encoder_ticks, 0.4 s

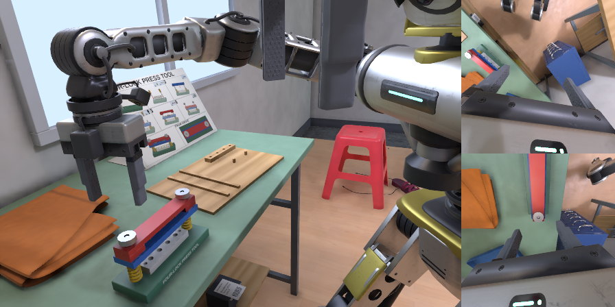R joints 109 2 -110 46 -63 90 158, 564 -37 193, 0 0 -100, -89 45 0, 70. L joints 153 37 -118 95 138 -101 50, 361 180 382, 0 0 -100, 0 100 0, 110. Torso joints 330. Base. Camera 461 421 424, -16 -91 -38, -98 20 -7
3285,2066,796,2569,1328,3070,3842,70,3787,2468,702,3130,3620,899,2620,110,330,0,0,2048

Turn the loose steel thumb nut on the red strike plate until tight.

3303,2054,804,2537,1336,3102,3828,70,3787,2468,703,3129,3620,899,2620,110,330,0,0,2048
